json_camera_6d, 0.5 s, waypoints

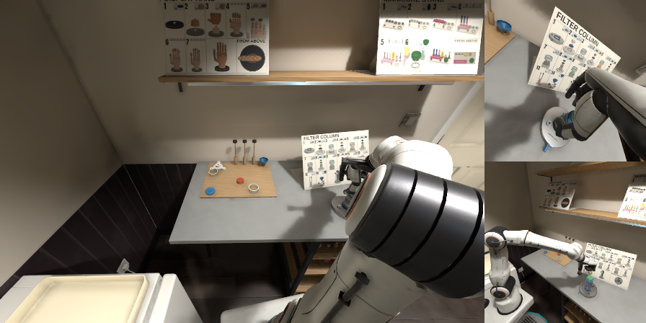R 458 107 730, 1 81 59, 23 -57 79, 38, tips 21 25 169, 21 108 170, 9 61 104, -14 60 90, -31 57 82. Base. Camera 1553, 0 -82 -57
{"arm": {"position": [0.458, 0.107, 0.730], "rotation": [-0.973, -0.126, 0.194, 0.231, -0.572, 0.787], "gripper": 0.038, "thumb": [0.021, 0.025, 0.169], "index": [0.021, 0.108, 0.170], "middle": [0.009, 0.061, 0.104], "ring": [-0.014, 0.060, 0.090], "little": [-0.031, 0.057, 0.082]}, "base": [0.000, 0.000, 0.000]}

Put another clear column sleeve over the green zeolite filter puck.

{"arm": {"position": [0.269, 0.112, 0.795], "rotation": [-0.985, -0.096, 0.141, 0.170, -0.577, 0.799], "gripper": 0.038, "thumb": [0.020, 0.025, 0.168], "index": [0.021, 0.109, 0.170], "middle": [0.009, 0.061, 0.104], "ring": [-0.014, 0.058, 0.094], "little": [-0.030, 0.056, 0.084]}, "base": [0.000, 0.000, 0.000]}
